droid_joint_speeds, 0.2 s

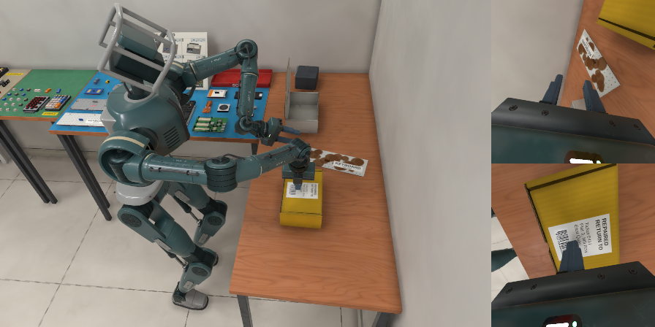R joints 96 12 -113 65 111 -67 -42, 555 -37 98, -1 14 -99, 100 1 0, 0. L joints 102 30 -127 121 21 -89 29, 525 162 162, 88 23 -41, -42 -1 -91, 40. Torso joints 388. Base. Camera 591 -934 1099, -17 70 -70, 98 16 -8

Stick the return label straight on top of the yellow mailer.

[-0.01, 0.15, -0.05, 0.47, -0.18, 0.18, 0.32, 1.00, -0.01, 0.01, -0.01, -0.01, -0.01, 0.01, 0.00, 0.64, 0.000, 0.000, 0.000, 0.00]
